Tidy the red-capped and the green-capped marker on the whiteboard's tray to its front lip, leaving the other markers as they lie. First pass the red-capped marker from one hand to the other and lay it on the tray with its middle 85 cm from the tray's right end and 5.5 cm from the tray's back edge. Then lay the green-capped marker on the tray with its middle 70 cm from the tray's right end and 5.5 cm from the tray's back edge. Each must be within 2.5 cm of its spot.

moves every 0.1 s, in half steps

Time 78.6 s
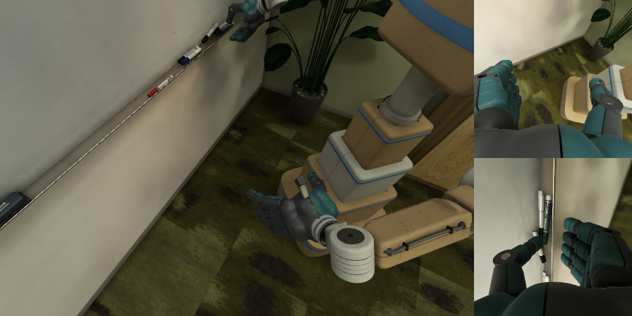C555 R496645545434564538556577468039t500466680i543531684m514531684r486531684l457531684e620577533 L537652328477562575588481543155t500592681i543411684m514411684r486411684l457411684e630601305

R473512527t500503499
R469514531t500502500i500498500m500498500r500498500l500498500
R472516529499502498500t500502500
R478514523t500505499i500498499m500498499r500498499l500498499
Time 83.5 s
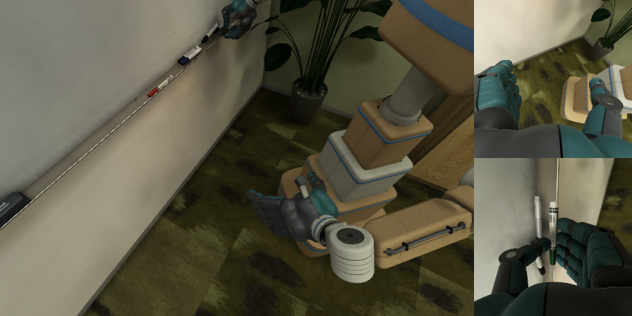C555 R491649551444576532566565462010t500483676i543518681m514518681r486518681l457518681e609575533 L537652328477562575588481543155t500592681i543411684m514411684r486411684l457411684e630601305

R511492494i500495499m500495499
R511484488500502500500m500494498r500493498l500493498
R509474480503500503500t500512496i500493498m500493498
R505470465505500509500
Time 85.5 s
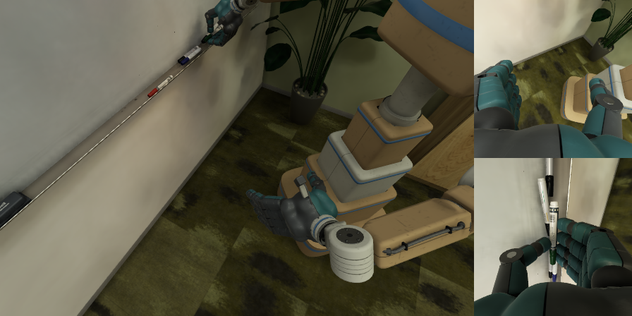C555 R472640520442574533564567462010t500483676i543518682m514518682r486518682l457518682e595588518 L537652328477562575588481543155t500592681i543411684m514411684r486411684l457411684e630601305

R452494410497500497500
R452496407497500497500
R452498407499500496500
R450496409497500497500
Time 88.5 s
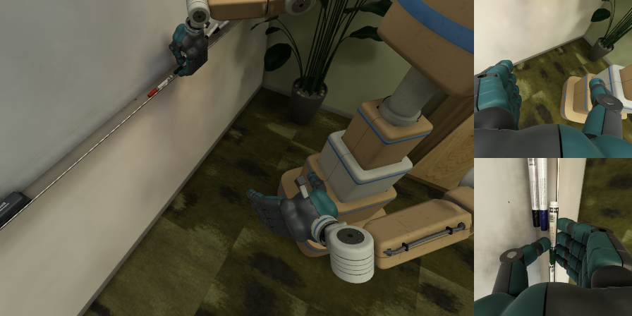C555 R444647473462590522578544455010t500482677i543518682m514518682r486518682l457518682e553581473 L537652328477562575588481543155t500592681i543411684m514411684r486411684l457411684e631602305

R498506501
hold
R503502500
hold
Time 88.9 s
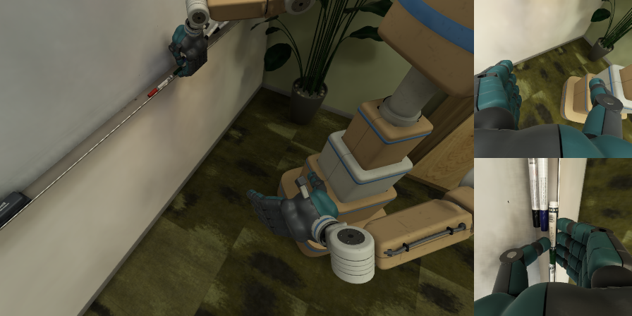C555 R444648473462590522578544456010t500482677i543517682m514517682r486517682l457517682e552580472 L537652327477562575588481543155t500592681i543411684m514411684r486411684l457411684e631602305

hold
R504504502t500512496i500494498m500493498r500493498l500493498
R504510502t500508498i500496499m500495499r500495499l500495499
R504516502t500503500i500499500m500499500r500498500l500498500
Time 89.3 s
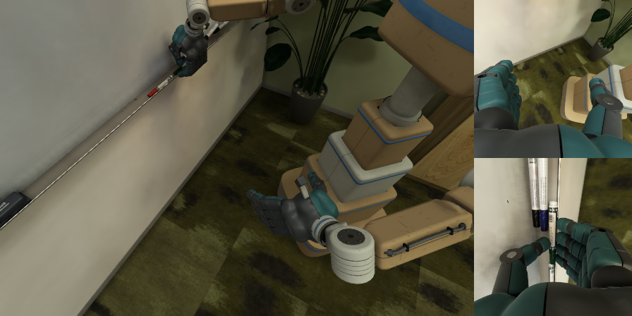C555 R444648473461590522578544456010t500481678i543517682m514517682r486517682l457517682e552580472 L537652327477562575588481543155t500592681i543411684m514411684r486411684l457411684e630601305

R503522503t500500499i500501500m500501500r500501500l500501500
R501526504t500500499i500502500m500502500r500502500l500502500
R501526504t500503498i500501500m500501500r500501500l500501500
R504516502501502502500t500504498
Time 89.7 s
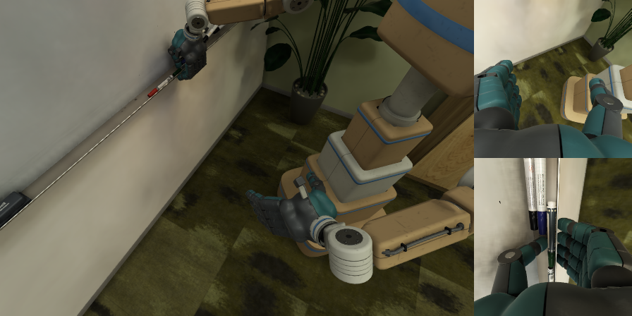C555 R442652474461590522578544456016t500477678i543519682m514519682r486519682l457519682e551579471 L536653327477562575588480543155t500592681i543411684m514411684r486411684l457411684e630601305

R508508501501502504500t500502499i500503500m500503500r500503500l500503500
R510508502501500504500t500501499
R507510502503500503500t500501499i500503500m500503500r500503500l500504500
R505510503504500505500l500502500
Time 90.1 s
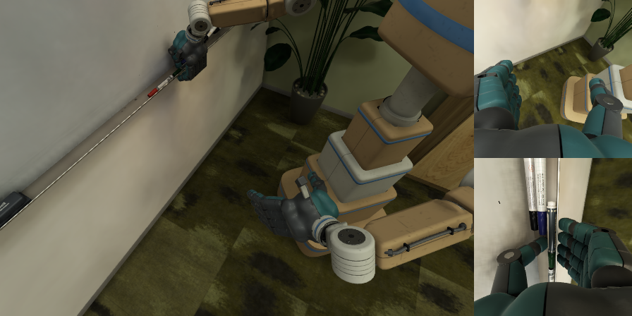C555 R442653474457587523576549456019t500477678i543522682m514522682r486522682l457522682e552581471 L537652327477562575588481543155t500592681i543411684m514411684r486411684l457411684e631602305

R505510503505500506500t500500499i500502500m500502500r500502500l500502500
R505504503505500506500
R505498503505500506500t500497500i500503500m500503500r500503500l500503500
R507484502504500505500t500494502i500504501m500504501r500504501l500504501
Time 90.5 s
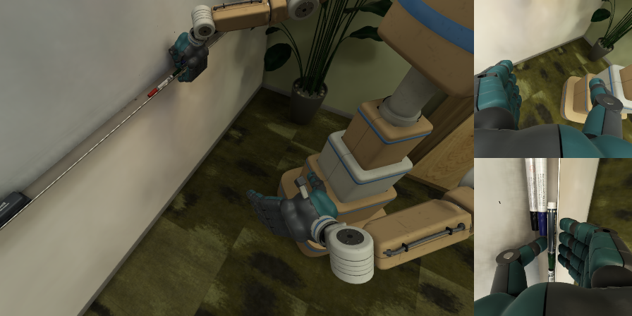C555 R442653474453584527573554458023t500476677i543524682m514524682r486524682l457524682e555584471 L537652327477562575588480543155t500592681i543411684m514411684r486411684l457411684e630602305

R510468500503500503500t500491503i500505501m500505501r500505501l500505501
R513458494501500504500t500493502i500504501m500504501r500504501l500504501
R522464489504500507500t500494502i500505501m500505501r500505501l500505501
R532472482510500515500t500496501
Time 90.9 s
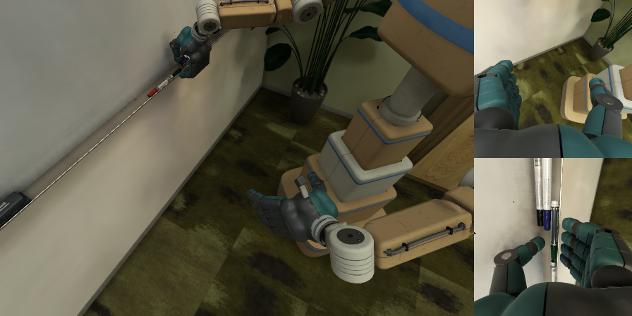C555 R445646473449581528570558460035t500469680i543529683m514529683r486529683l457529683e560589473 L537652328477562575588481543155t500592681i543411684m514411684r486411684l457411684e631602305

R545482476515500524500t500495501i500504501m500504501r500504501l500504501
R556484474516500526500t500495500i500504500m500504500r500504500l500504500
R566482479515500524500t500496500i500503500m500503500r500503500l500503500
R575480484510500518500t500492500i500507500m500507500r500507500l500507500
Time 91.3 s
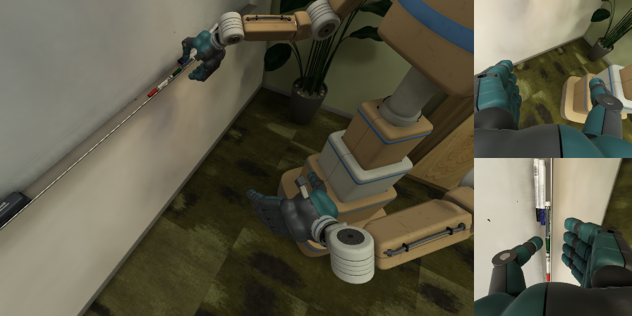C555 R455642468437569535560572465042t500465680i543533683m514533683r486533683l457533683e577602471 L537652327477562575588480543155t500592681i543411684m514411684r486411684l457411684e631602305

R583482491506500511500t500497500i500503500m500503500r500503500l500503500
R576484494505500506500t500493500i500506500m500506500r500506500l500506500
R560488497
R533494499
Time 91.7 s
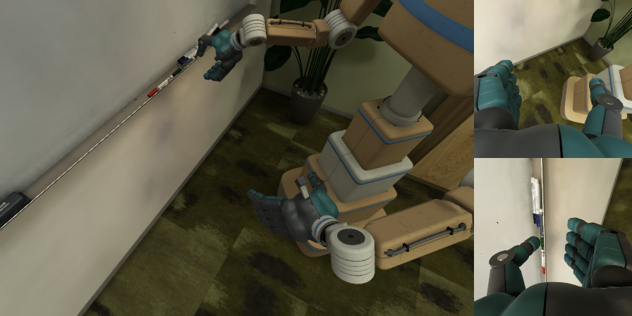C555 R472639467433565537556576468055t500459680i543539684m514539684r486539684l457539684e594609470 L537652327477562575588481543155t500592681i543411684m514411684r486411684l457411684e630601305

hold
hold
hold
hold
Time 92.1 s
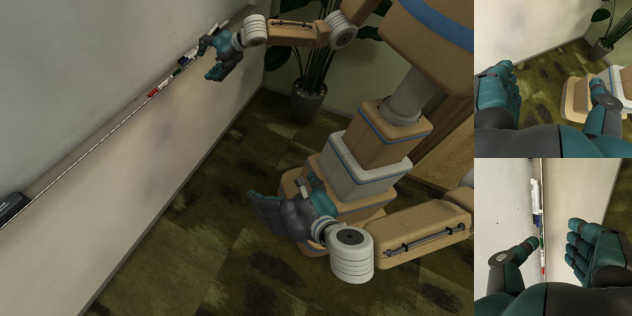C555 R472639467434565538556576468057t500457680i543540684m514540684r486540684l457540684e595609470 L537652327477562575588481543155t500592681i543411684m514411684r486411684l457411684e630601305

hold
hold
hold
hold
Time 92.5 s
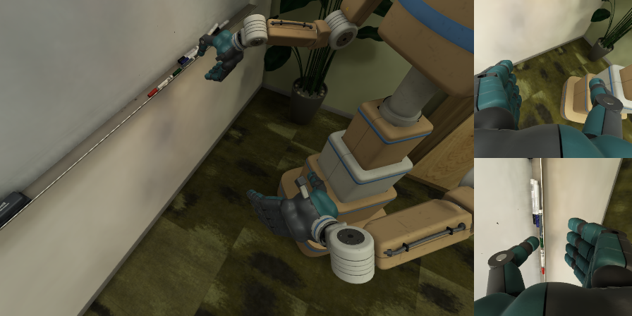C555 R472639467434565538556576468057t500457680i543540684m514540684r486540684l457540684e595609470 L537652327477562575588481543155t500592681i543411684m514411684r486411684l457411684e630601305

hold
R503496500
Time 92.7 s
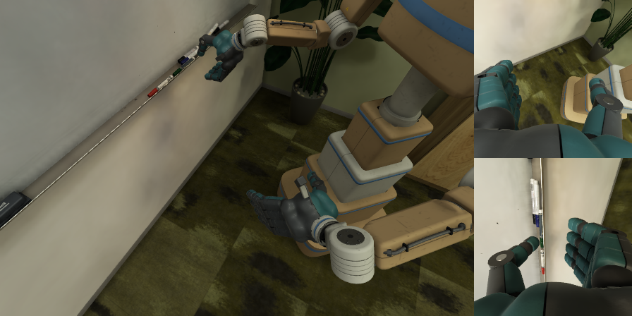C555 R472639467434565538556576468057t500457680i543540684m514540684r486540684l457540684e595609470 L537652327477562575588481543155t500592681i543411684m514411684r486411684l457411684e630601305

done
